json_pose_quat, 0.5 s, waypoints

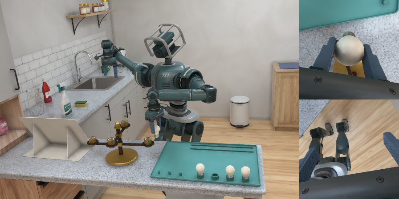R 330 -262 437, 0 0 -100, 0 -100 0, 110. L 452 276 213, -1 0 -100, 99 12 -1, 43. Base. Camera 1530 1430 920, -64 -70 -32, -72 69 -9
{"right": {"position": [0.330, -0.262, 0.437], "rotation": [0.000, 1.000, 0.000, 0.000], "gripper": 0.110}, "left": {"position": [0.452, 0.276, 0.213], "rotation": [0.001, -0.665, -0.747, 0.002], "gripper": 0.043}, "base": [0.000, 0.000, 0.000]}

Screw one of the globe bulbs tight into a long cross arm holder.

{"right": {"position": [0.330, -0.261, 0.437], "rotation": [0.000, 1.000, 0.000, -0.001]}, "left": {"position": [0.469, 0.192, 0.200], "rotation": [0.000, -0.621, -0.784, 0.006], "gripper": 0.040}, "base": [0.000, 0.001, 0.000]}
